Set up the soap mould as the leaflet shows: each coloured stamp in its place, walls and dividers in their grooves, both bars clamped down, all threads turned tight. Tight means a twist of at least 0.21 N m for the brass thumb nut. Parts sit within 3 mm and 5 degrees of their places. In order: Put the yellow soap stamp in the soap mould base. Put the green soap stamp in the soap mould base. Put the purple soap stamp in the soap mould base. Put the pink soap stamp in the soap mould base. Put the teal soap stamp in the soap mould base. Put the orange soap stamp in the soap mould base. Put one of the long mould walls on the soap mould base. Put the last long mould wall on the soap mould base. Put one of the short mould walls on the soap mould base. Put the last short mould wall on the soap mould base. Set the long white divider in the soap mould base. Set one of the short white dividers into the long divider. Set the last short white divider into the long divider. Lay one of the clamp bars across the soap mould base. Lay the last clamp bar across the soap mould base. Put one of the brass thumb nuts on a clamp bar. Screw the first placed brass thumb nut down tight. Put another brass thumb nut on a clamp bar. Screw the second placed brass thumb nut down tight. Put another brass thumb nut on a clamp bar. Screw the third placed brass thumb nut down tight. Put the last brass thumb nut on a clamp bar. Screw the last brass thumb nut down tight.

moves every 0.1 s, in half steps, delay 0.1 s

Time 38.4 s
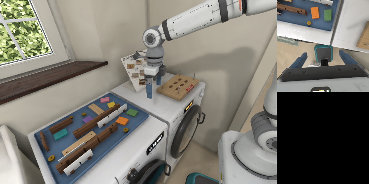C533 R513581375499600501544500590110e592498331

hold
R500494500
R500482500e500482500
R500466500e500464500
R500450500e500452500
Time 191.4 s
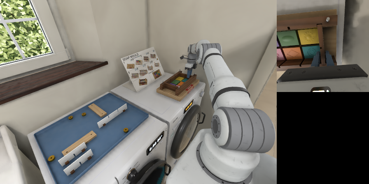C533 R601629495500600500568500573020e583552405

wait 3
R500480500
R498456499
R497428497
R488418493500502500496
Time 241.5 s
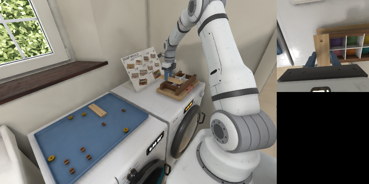C533 R549610457499600499569501573045e557502378

R500528500
hold
hold
hold
R498504499
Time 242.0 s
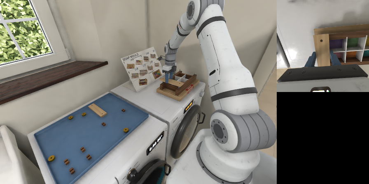C533 R549615458500600500568500573045e557505380

R497510500
R499514502
R500514500
R500512500
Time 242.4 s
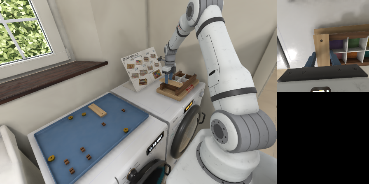C533 R549617458500600500568500573045e557506381

R500510500
R500506500
hold
hold
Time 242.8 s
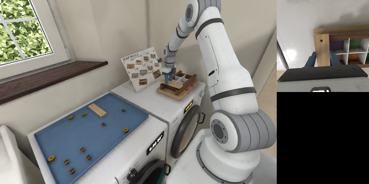C533 R549619458500600500568500573045e557506382

hold
hold
R500510500
R500520500
R500524500
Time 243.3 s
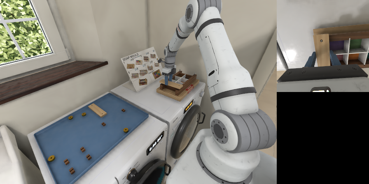C533 R549620458500600500568500573045e557507382

R500518500
R501510498
hold
hold
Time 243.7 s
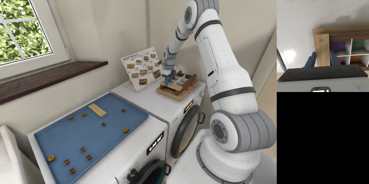C533 R549623458500600501568499573045e556508384

R501504498499500502510
R501504498499500502509
hold
hold
hold
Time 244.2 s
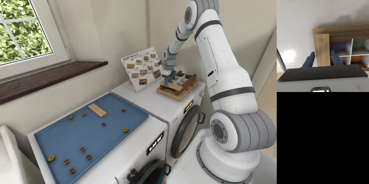C533 R549623458500600500568500573054e557509384

hold
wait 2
R500480500
R496460499500500500504
R483438496
